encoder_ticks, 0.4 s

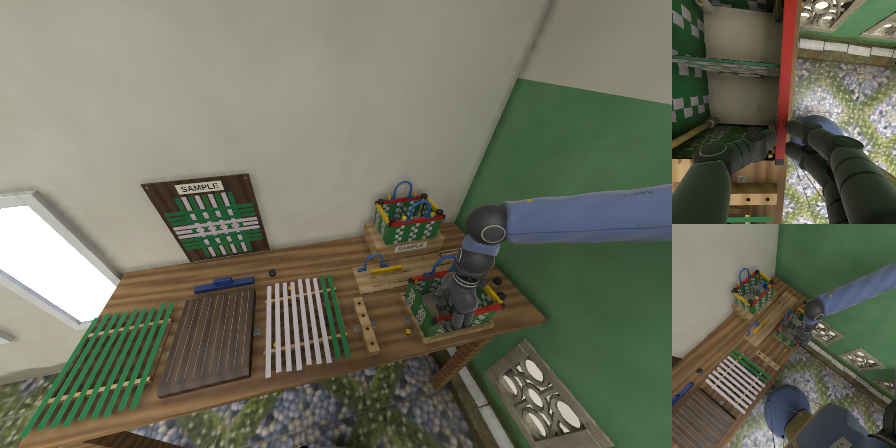R joints 106 57 -127 134 -70 -6 -33, 497 -333 150, -6 -2 -100, -96 -26 7, 7, tips 0 -19 176, 15 11 177, -15 10 178. Torso joints 803. Base. Camera 141 -5 828, 76 3 -65, 4 -100 -1
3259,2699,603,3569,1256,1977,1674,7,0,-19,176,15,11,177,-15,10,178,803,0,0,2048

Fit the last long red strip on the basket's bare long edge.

3255,2699,603,3568,1257,1972,1673,0,0,-7,171,15,0,173,-15,0,173,803,0,0,2048
